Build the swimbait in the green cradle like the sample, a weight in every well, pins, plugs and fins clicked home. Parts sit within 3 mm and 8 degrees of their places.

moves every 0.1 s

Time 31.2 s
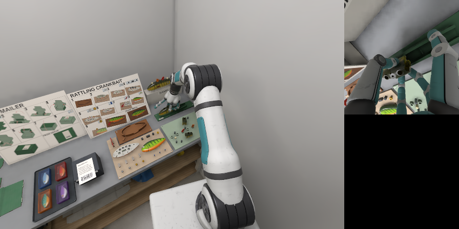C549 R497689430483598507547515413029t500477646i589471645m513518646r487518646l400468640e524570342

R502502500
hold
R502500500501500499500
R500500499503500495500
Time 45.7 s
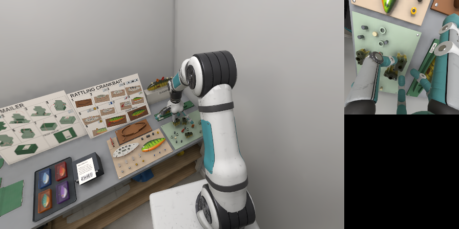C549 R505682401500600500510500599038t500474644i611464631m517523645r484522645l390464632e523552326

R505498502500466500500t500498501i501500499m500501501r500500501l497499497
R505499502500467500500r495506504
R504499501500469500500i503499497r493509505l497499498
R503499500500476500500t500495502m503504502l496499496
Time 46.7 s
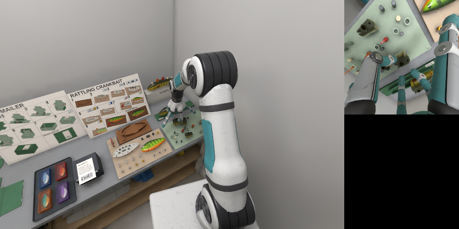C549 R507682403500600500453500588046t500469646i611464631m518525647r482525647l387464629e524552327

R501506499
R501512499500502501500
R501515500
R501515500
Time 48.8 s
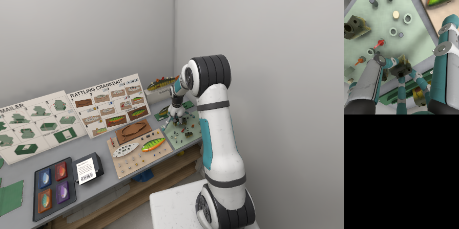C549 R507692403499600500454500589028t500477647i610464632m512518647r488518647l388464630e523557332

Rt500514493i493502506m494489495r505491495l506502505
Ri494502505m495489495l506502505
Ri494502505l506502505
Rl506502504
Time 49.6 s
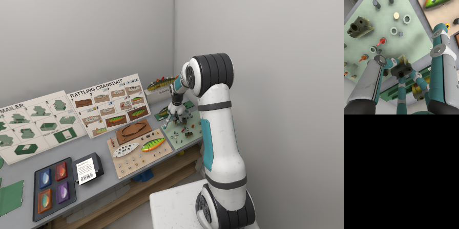C549 R507686403499600500454500589027t500477646i599468640m512517647r488517646l403469641e524554329

R501449508498500500500i498501501m496489495r503491496l506502503
R501446517497500501500i497501502l505502502
R501449525496500501500i496502502m497488495l504501502
R501458535495500501500
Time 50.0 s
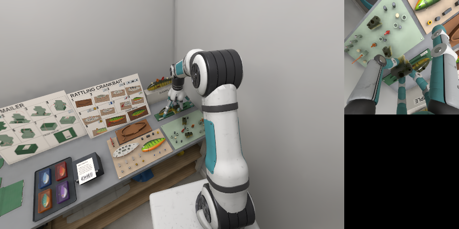C549 R507664410499600496454503589027t500477646i597469642m512517647r488517646l410471645e526551326

R501470542494500502500i497501502
R501487544494500502500i496501502
R501503541494500502500
R500522536495500501500
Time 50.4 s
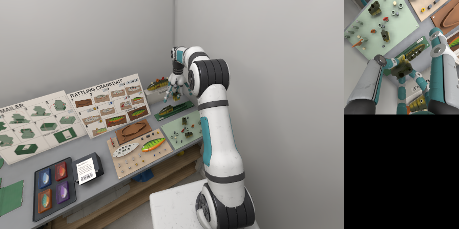C549 R507657428496599486454510588027t500477646i592470644m512517647r488517646l411471645e526566340

R501537530496500501500i498501501r502490495
R501546520497500501500
R501548511
R501541505500500501500i499500500m498487494r502490496
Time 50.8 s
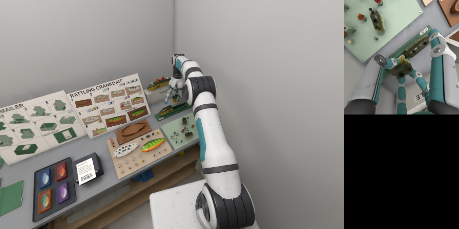C549 R507676438495598481454515588027t500477646i590471645m512517647r488517646l411471645e525588351

R501530501
R500515500500500500500
R500504499
hold
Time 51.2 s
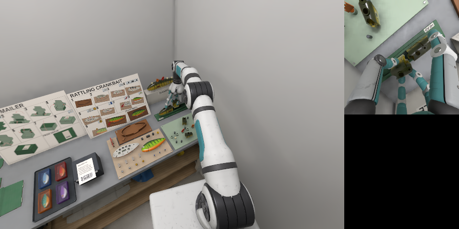C549 R507684438495598480454515588027t500477646i589471645m512517647r488517646l411471645e525594353

R501499499
hold
R499504498500501500500
R496508497499501500500
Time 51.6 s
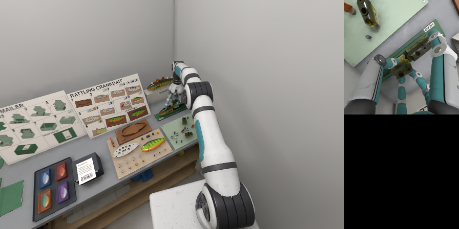C549 R507685438495598481455515588027t500477646i589471645m512517647r488517646l411471645e525594354

R497507497499501500500
R499504499m498488495r501490496
R500502501
R499502502
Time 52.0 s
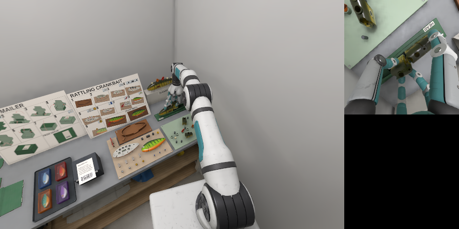C549 R506688439495598480455516588027t500477646i589471645m512517647r488517646l411471645e524597354

R500502499503500502500
R500501496507500504500
R500500494508500505500
R500501493508500504500
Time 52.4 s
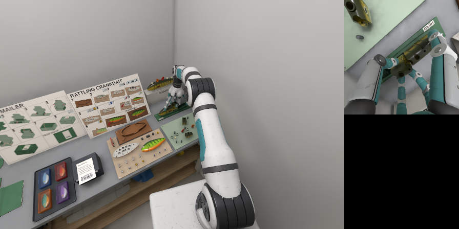C549 R505689437490599488455506589027t500477647i589471645m512516647r488517646l411471645e525589352

R500502495505500503500m499488495r500490496
R501502497
R501503499
R501503499
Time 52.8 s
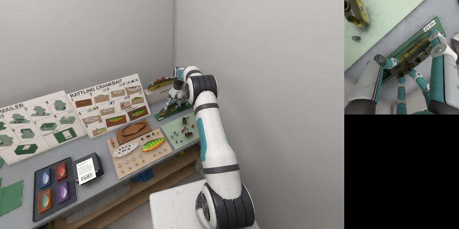C549 R505691437488599491455502589027t500477647i589471645m512516647r488517646l411471645e526585350

R502502499
R503501499501500499500
R500500499503500495500
R497500498505500492500
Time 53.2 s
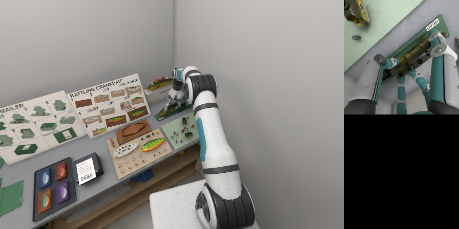C549 R505692437493600494455502589027t500477647i589471645m513516647r488517646l411471645e525584350

R497501497504500494500
R499500497502500497500
hold
Rt500515493m500488495
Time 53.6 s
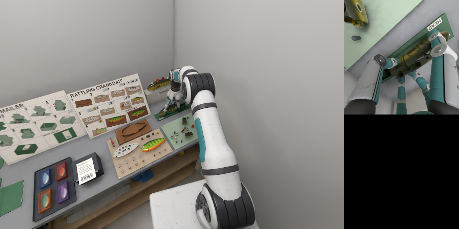C549 R505692436497600497455501589027t500477647i589471645m513516647r488517646l411471645e523582349

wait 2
Rt500509496m499494497r500495498
Rt500501500m500499500r500499500
Rt500499500m500501500r500501500
Rm501500500r499500500
Rt500499500m501500500r499501500
Rm501501500r498501500
Rt500496500m504503500r496504500
Rt500495499m504504500r497503500
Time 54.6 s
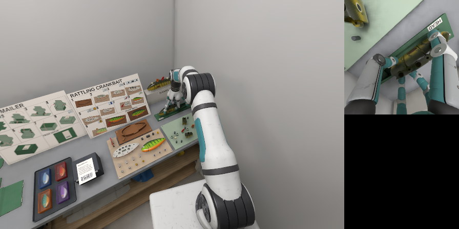C549 R505692436497600497455501589033t500473647i589471645m514519647r486519646l411471645e523582349

Rt500497499i504499498l496499498
Rt500501500i512496493m501503500r499502500l487496492
R501494500i516495490l482494489
R501484500t500501500i515495490l485495490
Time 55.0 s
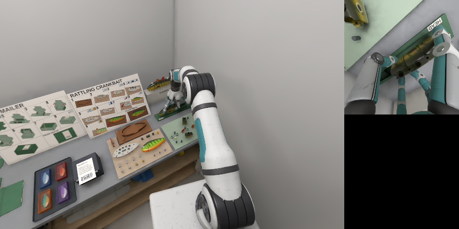C549 R505691436497600497455501589040t500472647i599468639m517523647r484522646l400467639e523582349

R501475498500498500500i512496491l489497491
R503473494499494500500
R506476489498487500500t500498500i505499496m501501500r499502501l494498495
R511483480497478500500
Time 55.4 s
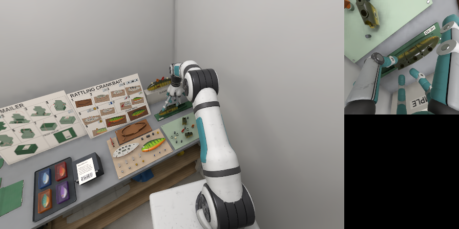C549 R506681434497600495446503584041t500471647i611464630m517523647r484523646l392465634e524575345

R515489472497472501500
R517494467497469502500
R518498466496469502500r499500500l497499497
R518501466496469502500
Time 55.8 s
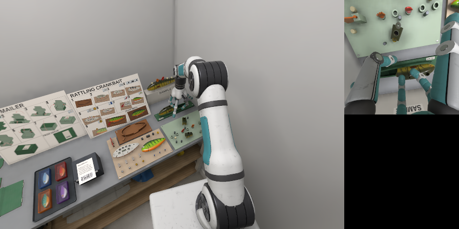C549 R513678421499599490415504552044t500470647i613464629m518524647r483524647l389464631e527565339

R517503467496469503500
R516505469496470503500
R514507475496474503500
R510508483497480502500
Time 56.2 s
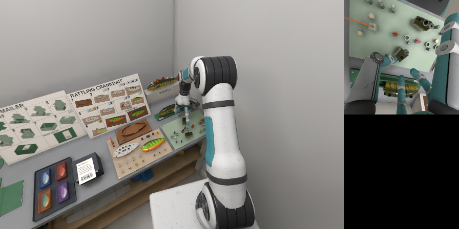C549 R519681408500599484401501510044t500470647i613464629m518524647r482524647l389464631e529559335

R506506490498487501500
hold
R501500498500499500500
hold
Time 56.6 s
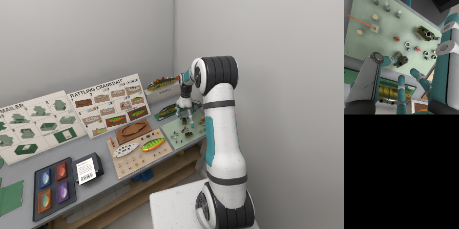C549 R520683405501598482400500498044t500470647i613464629m518524647r482524647l389464631e530559335

hold
R500506500
R500513499500501501500
R501517499
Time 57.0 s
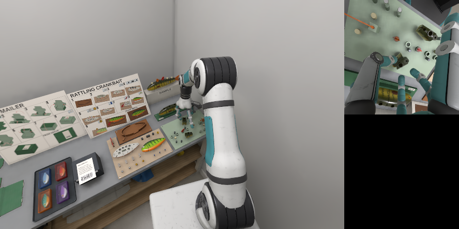C549 R520686405500598482400500499044t500470647i613464629m518524647r482524647l389464631e529561336

R501517499i500499500
R500514499
R500511499
R501507499
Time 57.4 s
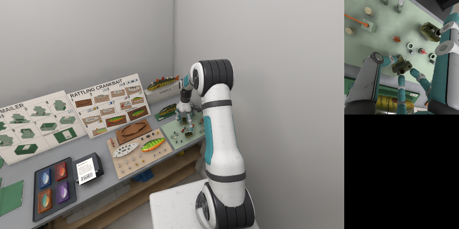C549 R520692405500598482400500499044t500470647i612463630m518524647r482524647l389464631e529564339

R501504499
hold
hold
Rt500502500m498498500r502498500l499500498
Rt500505500m497496500r504495500
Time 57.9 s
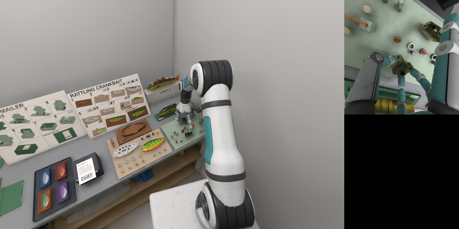C549 R520693405500598483400500499043t500470647i612463630m517524647r482524647l389464631e529565339

Rt500505500m497496500
Rt500505500m497495500r504495500
Rt500505500m496495500r504495500
Rt500505500m496495500r504495500
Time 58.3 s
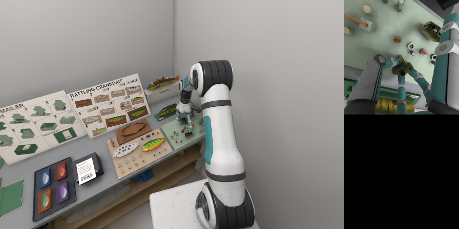C549 R520693405500598483400500499030t500477647i612463630m514518647r487518647l391465633e529565339

Rt500505500m496495499r504495499
Rt500503498m498497498r502497498
Rt500508496i498501502m496494496r504493496l498499498
Rt500513493i495502504m494491494r506490494l501500501
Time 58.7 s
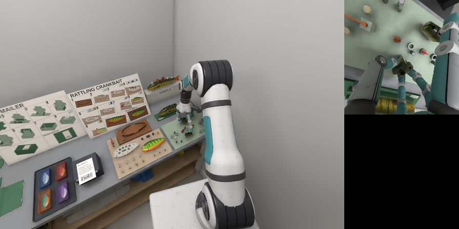C549 R520693405500598483400500499025t500478647i612463630m511516647r489516647l392465633e529565339

Rt500514492i492503506m494490494r506490493l504501503
Rt500514493i493503506r506489494l505502504
Ri496501503m495490495l505502504
Ri498500501l506502504
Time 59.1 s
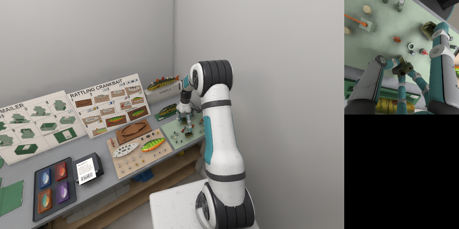C549 R520694405500598482400500499024t500479646i601467639m511516646r490516647l397467637e529565339

hold
R501497500
R500486501t500514493i502500498m496490495r505489494l505501503
R500474503
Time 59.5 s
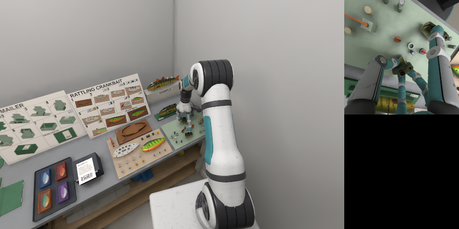C549 R520691405500598482400500499023t500479647i596468643m511516646r490515647l402468641e529564338

R499463511500503500500l505501503
R498458520500507499500
R497461526499516498500
R497468527499524497500
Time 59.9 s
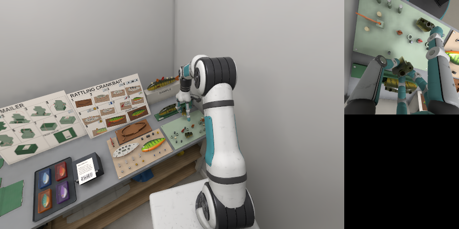C549 R519675413499598482401501512023t500479647i595469643m511516646r490515647l407469644e530561337

R498475527498529497500m497489495r504489494
R498479526498531497500
R498483525498532496500
R497487525498532496500
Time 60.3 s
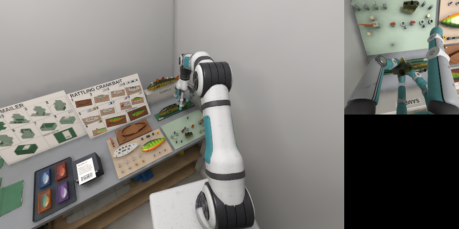C549 R518665425496598480417508555023t500478647i595469643m511515646r490515646l407469644e530568342

R497493526498532496500
R498498519499525497500r503489494l500501500
R500500508
R501499500501502500500
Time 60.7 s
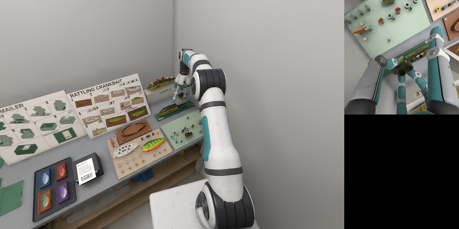C549 R517664433493598480440512579023t500478647i595469643m511515646r490515646l407470644e530577347

hold
Rm497490495r502489495l501500500
R501502500501501500500
R500511505504503502500
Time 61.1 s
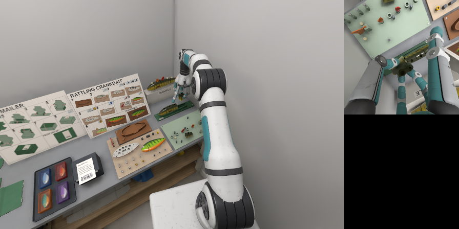C549 R517664433493598481441512580023t500478647i595469643m511515646r489515646l408470644e530576347

R500521509508505505500t500515492l503501501
R501529511510507506500
R501531512510508507500
R500530510509507506500m498489495r502488495
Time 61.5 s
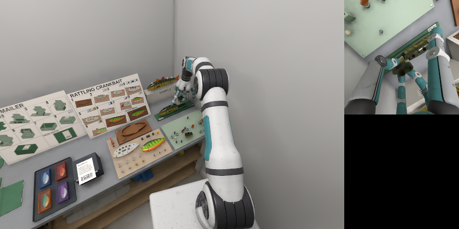C549 R516676439484599495449496586023t500478647i595469643m511515646r489515646l411471645e532576347

R501526508507505504500
R501518504504503503500
R500511501
R500505500
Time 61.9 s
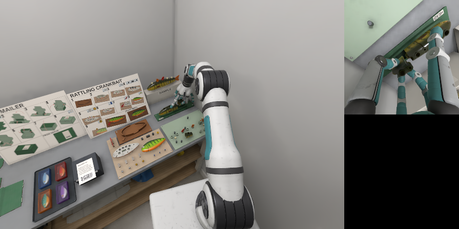C549 R516685441479598502454488588023t500478647i595469643m511515646r489515646l411471645e533579348

R500501499501500500500
hold
hold
R498503498m499489496
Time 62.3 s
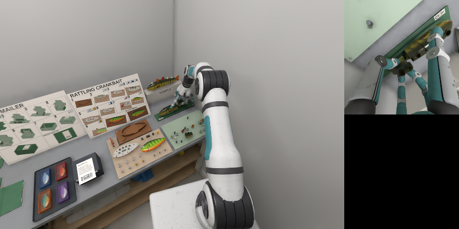C549 R516686441480598503454488588023t500478647i595469643m511515646r489515646l411471645e533578348

R495506497499500499500
R496506497
R500503498
R503502497
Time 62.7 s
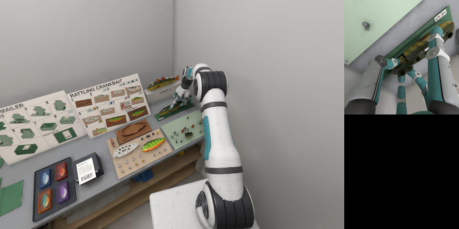C549 R515689441480598502454489588024t500478647i595469643m511515647r489515647l411471645e533580349

R503501497
R500501499497500499500
R498501501493500497500
R497502503491499496500
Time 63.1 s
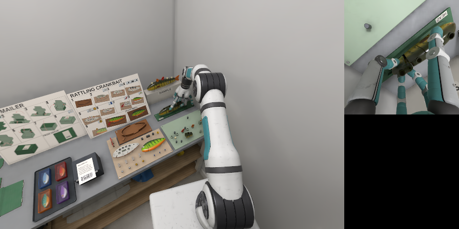C549 R515689441482598499454492588024t500478647i595469643m511515647r489515647l411471645e532583351

R497501503491500498500
R498501500494500500500r501488495
R498501498497500502500
R500500499498500504500
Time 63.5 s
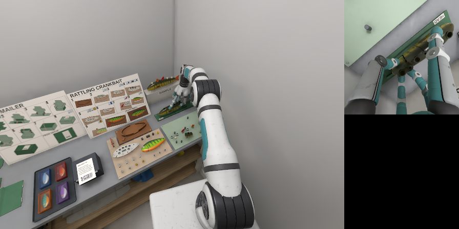C549 R514690441483598488453503588024t500478647i595469643m511515647r489515647l411471645e531592353

R502502500498500505500
R502503500
R502503499499500502500
R502502500
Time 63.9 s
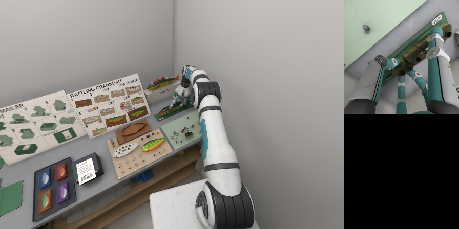C549 R514692441478596485453503588024t500478647i595469643m511515647r489515647l411471645e533595355

R502501500501500499500
R500500499503500495500t500516491m500489495
R498500498504500493500
R498500497503500494500
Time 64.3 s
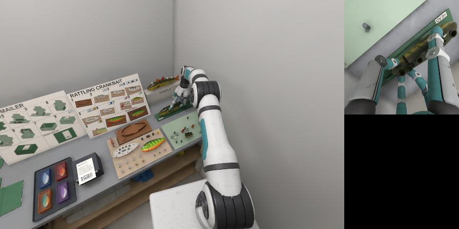C549 R514692441484598488453503588024t500478647i595469643m511515646r489515647l411471645e531593354

R499499498502500497500
R499499499
hold
hold
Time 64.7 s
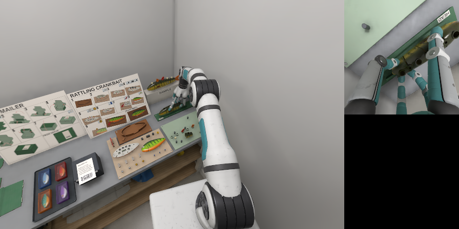C549 R513693441486599490453503588024t500478647i595469643m511515646r489515647l411471645e530591353

hold
Rt500508496i503499498m500495498r500494498
Rt500501500i501500500m500499500r500499500
Rt500499500m501500500r500501500
Rm501501500r499501500
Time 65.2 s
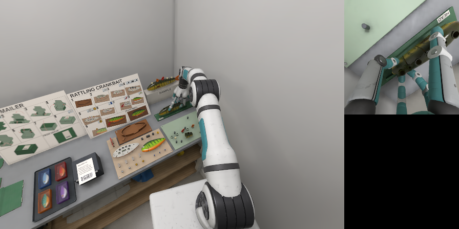C549 R513693441486599490453503588026t500476647i595469643m512516647r489516647l411471645e530591353

Rt500500499
Rt500500499m501501500r498501500l498499499
Rt500496500i504498497m504505500r495505500l494498497
Rt500495500i510496493r495506500l486495492
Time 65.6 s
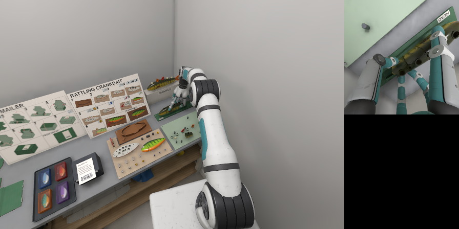C549 R513693441486599490453503588033t500474647i597469642m514519647r486519647l407470643e530591353

Ri512496491r497504500l484495490
Rt500500499i511496491l486495490
R501493498t500502500i508498493l490497492
R501482498i507498494l493498494
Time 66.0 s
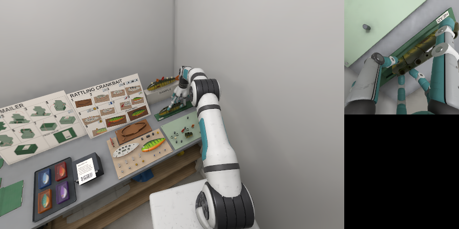C549 R513691441486599490453503588038t500473647i608465634m516522647r484522647l391464632e530590353

R501474497501498499500i506498494
R502473494502494498500i504499496
R504477485503487498500t500497500i503499497m502503500r499503500
R508483472504479497500t500493500i502499498m504505500r497506500
